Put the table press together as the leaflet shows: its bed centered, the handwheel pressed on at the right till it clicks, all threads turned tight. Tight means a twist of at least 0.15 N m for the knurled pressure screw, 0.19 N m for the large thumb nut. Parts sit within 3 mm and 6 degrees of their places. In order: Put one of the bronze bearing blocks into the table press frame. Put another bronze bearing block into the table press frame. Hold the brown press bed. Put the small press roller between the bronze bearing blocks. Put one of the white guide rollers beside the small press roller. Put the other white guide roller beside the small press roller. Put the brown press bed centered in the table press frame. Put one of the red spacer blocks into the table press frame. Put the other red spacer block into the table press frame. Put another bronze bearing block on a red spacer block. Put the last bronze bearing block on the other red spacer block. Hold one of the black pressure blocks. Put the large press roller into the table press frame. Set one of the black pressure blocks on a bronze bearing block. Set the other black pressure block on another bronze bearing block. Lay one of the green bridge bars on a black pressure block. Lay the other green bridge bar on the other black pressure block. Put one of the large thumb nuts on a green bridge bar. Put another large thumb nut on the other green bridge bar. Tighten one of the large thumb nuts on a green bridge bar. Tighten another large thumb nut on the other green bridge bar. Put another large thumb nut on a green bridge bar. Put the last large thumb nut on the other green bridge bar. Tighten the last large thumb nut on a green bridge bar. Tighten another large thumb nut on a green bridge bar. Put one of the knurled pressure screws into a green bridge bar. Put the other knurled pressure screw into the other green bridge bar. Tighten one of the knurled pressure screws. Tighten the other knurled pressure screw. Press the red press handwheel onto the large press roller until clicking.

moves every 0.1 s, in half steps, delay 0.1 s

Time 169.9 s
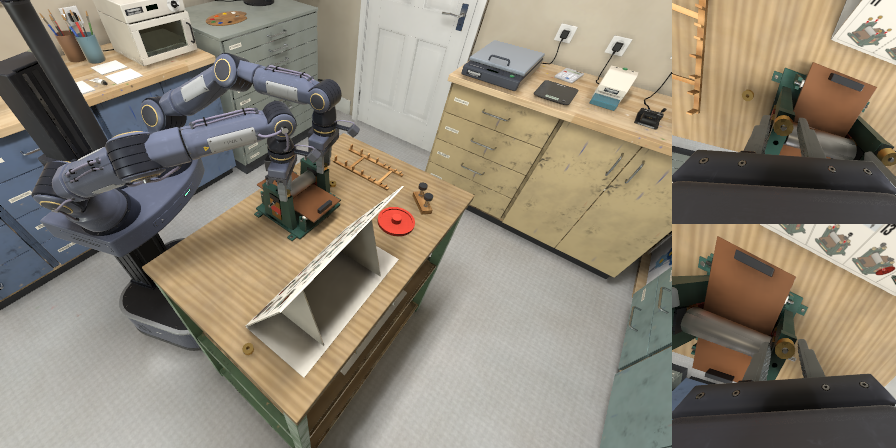C548 R470659424499600500503500400036e398606394 L496659456499600500477499403036e428604494

R496500500500392500500e505514493 L496498500500390500500
R498498501502392499500 L497500499500394500500
R498500501502392499500 L498500501502394499500
R497500499499392498500 L498498501502392499500
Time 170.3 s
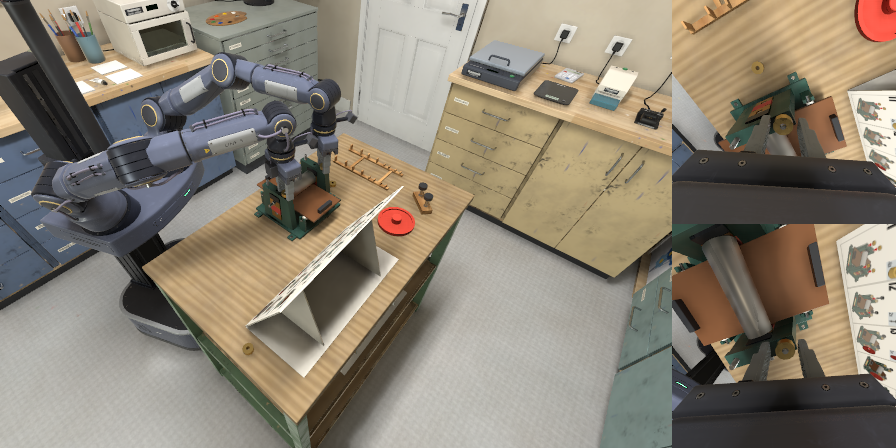C548 R470659425500600500575500434036e399608392 L496659456500600500555500417036e426602493

R497498499499394498500e507514497 L496498500499392498500
R498496501500392500500 L496498500499392498500
R498498501500396500480 L498498501500398500480
R498498501500416500500 L498498501500416500500
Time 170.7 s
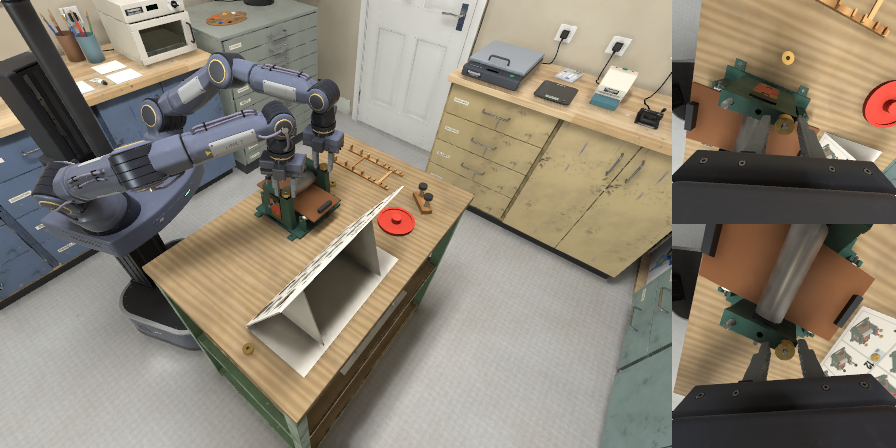C548 R470659425500600500600500508036e400610391 L496659456500600500598500481036e425601491

R497500499500438500500 L498498501500438500500
R497500499500466500500 L497498499500466500500
L498498501500488500500
hold
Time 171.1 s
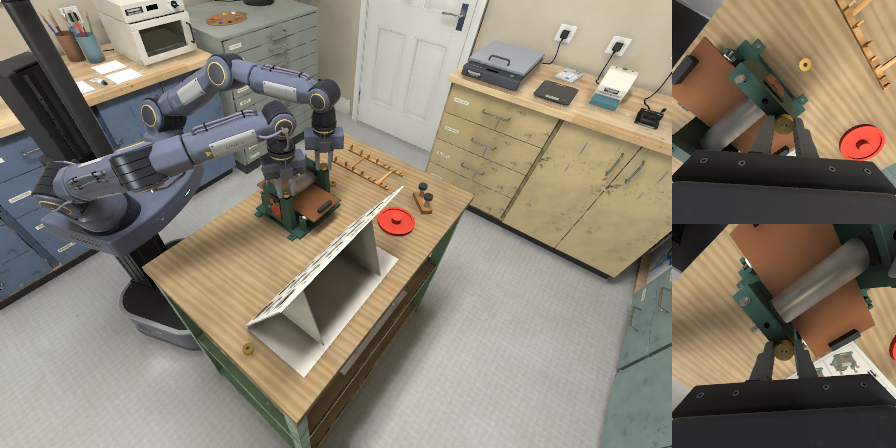C548 R470659425500600500593500536025e400611391 L496659456500600500599500511024e425601490

hold
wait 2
R497498499500520500500 L496500500500520500490
R497498499500544500500e502504499 L496500500500544500500
R496498500500572500500 L496500500500572500500
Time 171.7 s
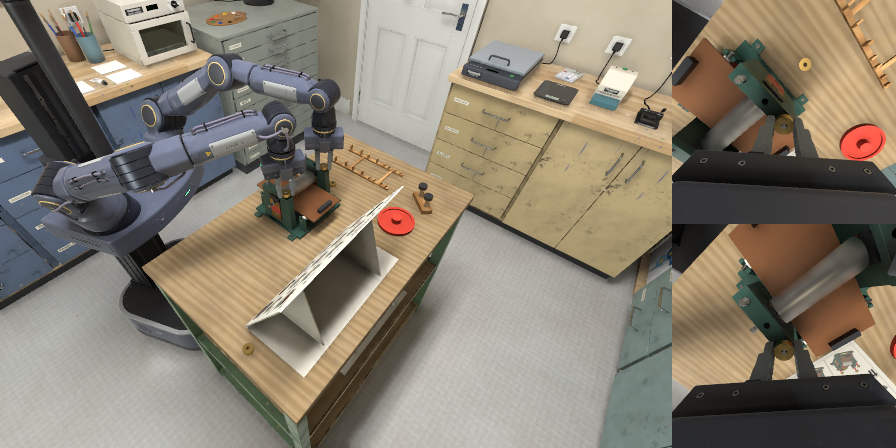C548 R470659425500600500596500527025e400611391 L496659456500600500600500501024e425601490

R496500500500592500500 L496500500500592500500
R496500500500598500500 L497500499500598500500
R496500500500598500500e501498506 L498500501500598500500
R496500500498602501500 L497500499500600500500
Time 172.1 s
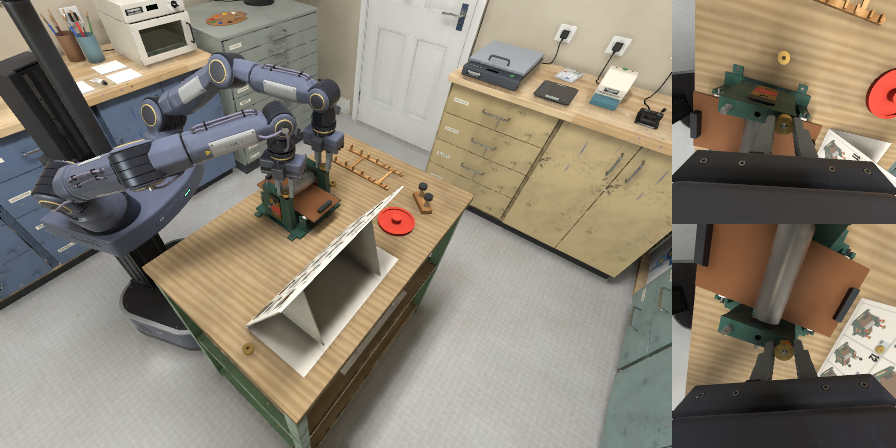C548 R470659425500600500592500461025e399609392 L496659456500600500579500438023e426602492

R494498501498602501500 L497500499500602500500
R494498501500602500500 L497500499500602500500
R494498501500600500500e500496504 L497500499500600500500
R492498502501598502500 L497500499500600500500
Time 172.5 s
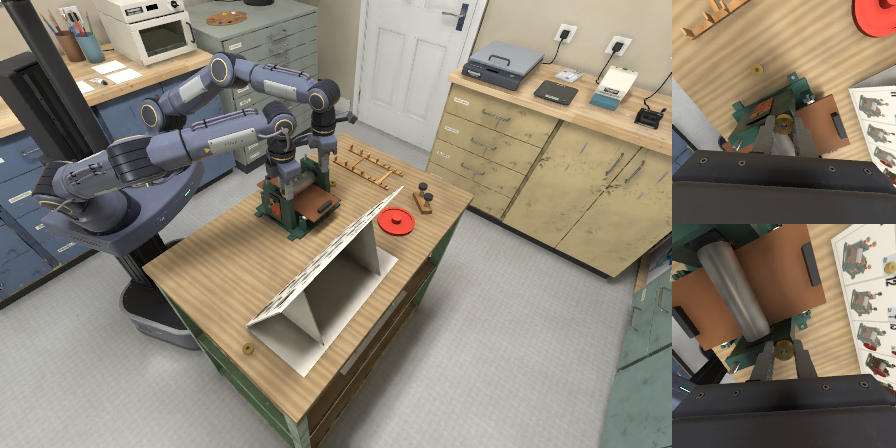C548 R471659424500600500540500408025e399607393 L496659456500600500515500401023e426602493

R492498502501600502500 L499500498500600500500
R493498503501602502500 L499500498500602500500e512518506
R493498503501602502500 L499500498500602500500
R493498503501602502500 L498500496500602500500
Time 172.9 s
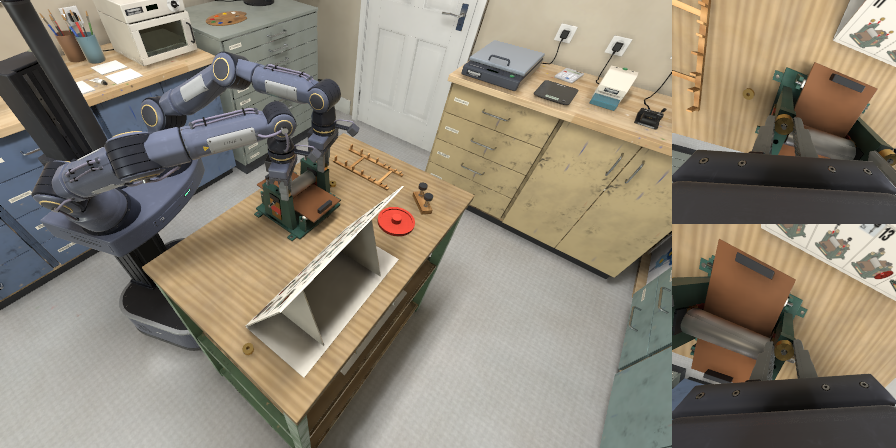C548 R471659424500600500466500406025e398605394 L496659456500600500443500418023e428604495

R493498503501596502511e501498506 L498500496498596501513
R494498505501578502500e500502504 L498500496498578501500
R494498505501554502500 L496500497499554498500
R494498505501510502500 L496500497499512498500
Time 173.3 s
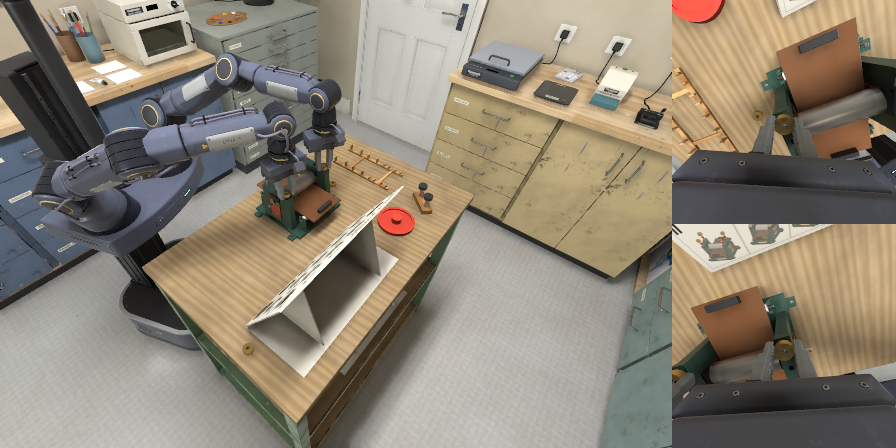C548 R471659424500600500416500445025e397604395 L496659456499600500405499468029e428605496

R495498503500466500500 L497496499500468500500
R496500502500430500500 L497498499500430500500
R497500499500410500500 L497498499500410500500
R498498501500402500500 L496498502500400500500
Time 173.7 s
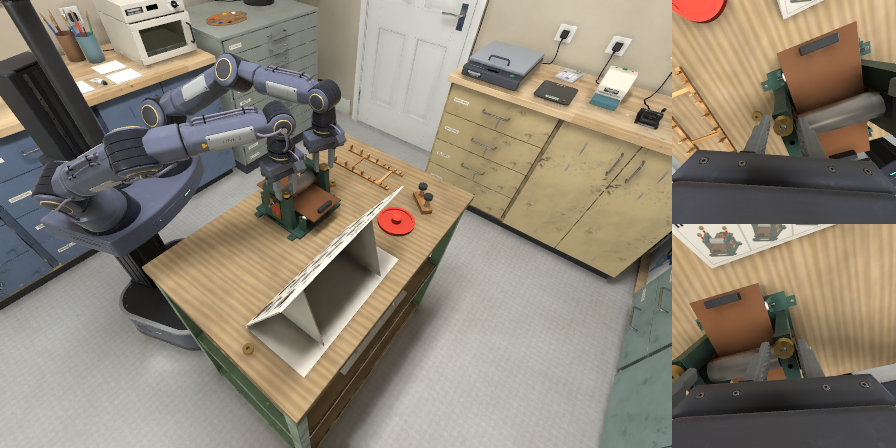C548 R470659424499600500437499422036e398605395 L496659456500600500419500441036e428604495

R498498501500398500500e505516493 L496498500500398500500
R497498499500398500500 L497498499500398500500
R496498497500402500500 L497498499499402498500
R496498502500400500500 L498500501499400498500
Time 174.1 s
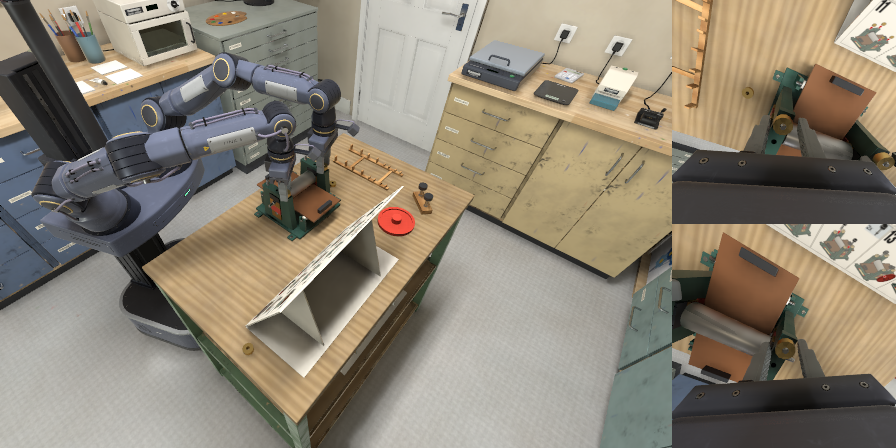C548 R470659424500600500508500400036e398607393 L496659456500600500482500402036e427603494

R496500502500400500500 L496498502500400500500
R497500499500398500500e508518494 L497498499500398500500
R497498499500398500500 L497498499500400500500
R497498499500400500500 L498500501500400500500
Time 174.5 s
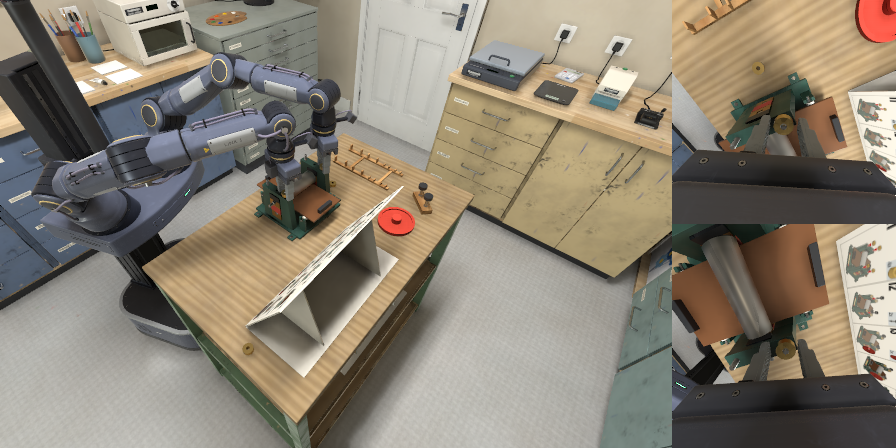C548 R470659424500600500574500433036e399609392 L496659456500600500554500416036e426602492

R498498501500400500500 L496498502500400500500
R498500501500400500500 L496498500499400498500
R498498501500402500480e506514495 L497498499499402498480e501502497
R497498499500422500500 L498498501500422500500
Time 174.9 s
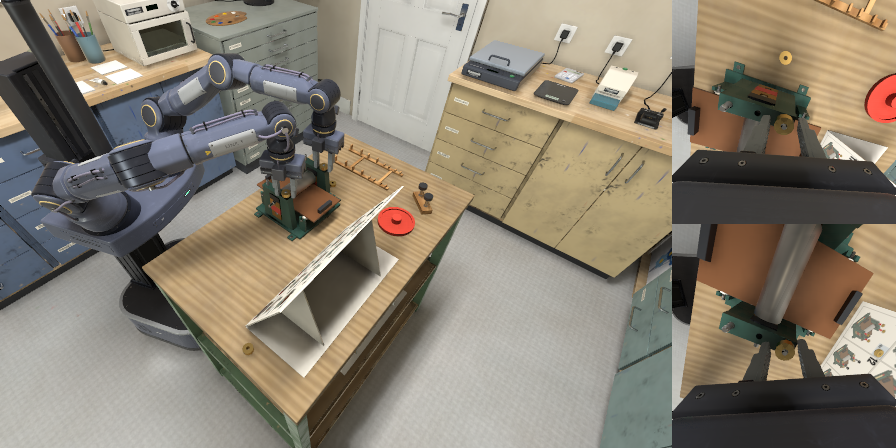C548 R470659425500600500600500501036e400610391 L496659456500600500597500475036e425601491

R497500499500442500500 L499500503500442500500
R498500501500470500500 L498498501500468500500
L496498500
hold
